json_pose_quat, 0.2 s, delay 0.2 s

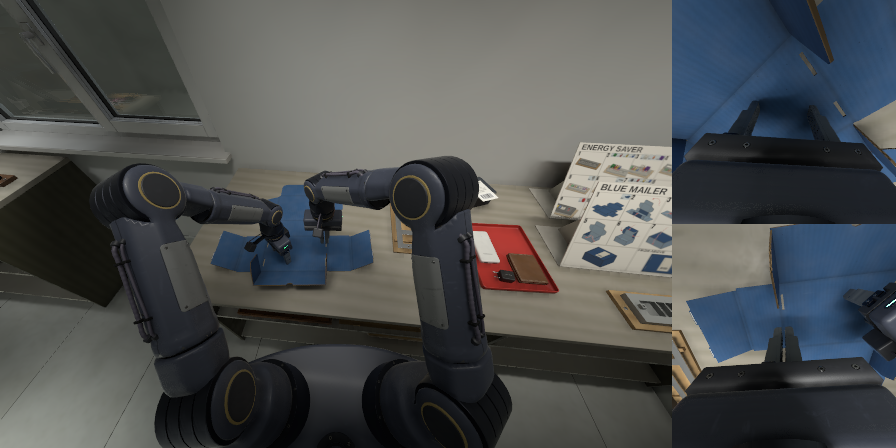R 485 38 911, -1 0 -100, 1 100 0, 4. L 488 199 815, 0 0 -100, 71 70 0, 70. Base. Head 0 50. Camera 48 0 1513, 64 0 -77, 0 -100 0
{"right": {"position": [0.485, 0.038, 0.911], "rotation": [0.003, -0.006, -1.000, 0.001], "gripper": 0.004}, "left": {"position": [0.488, 0.199, 0.815], "rotation": [0.000, 0.386, 0.923, 0.000], "gripper": 0.070}, "base": [0.000, 0.000, 0.000], "head": [0.000, 0.874]}

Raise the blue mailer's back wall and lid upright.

{"right": {"position": [0.576, 0.035, 0.914], "rotation": [0.010, -0.006, -1.000, -0.003], "gripper": 0.037}, "left": {"position": [0.486, 0.200, 0.805], "rotation": [-0.002, 0.387, 0.922, 0.001]}, "head": [0.001, 0.874]}
